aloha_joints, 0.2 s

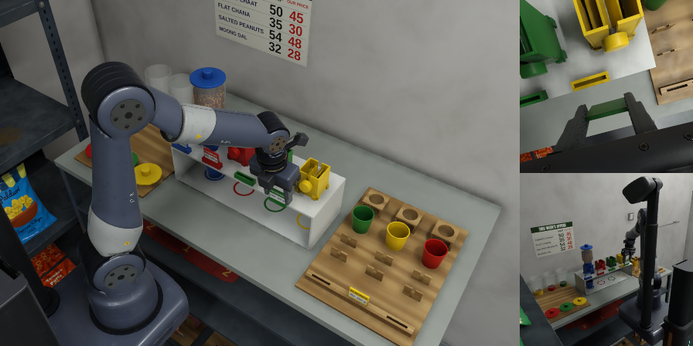R joints 24 18 100 5 52 -28, 441 -153 191, 20 -1 -98, 0 -100 1, 49. Torso joints 541. Base. Camera -264 -594 1053, 59 42 -69, 58 -81 1
[0.422, 0.315, 1.737, 0.095, 0.905, -0.480, 0.44, 0.541, 0.000, 0.000, 0.000]

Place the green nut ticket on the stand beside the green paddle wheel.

[0.286, 0.276, 1.720, 0.067, 0.951, -0.327, 0.40, 0.541, 0.000, 0.000, 0.000]
